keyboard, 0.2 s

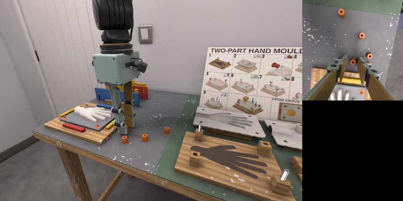R -96 273 414, 0 100 0, -40 0 -92, 34. Camera 308, -1 41 91, 100 2 0

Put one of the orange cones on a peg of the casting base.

> f6
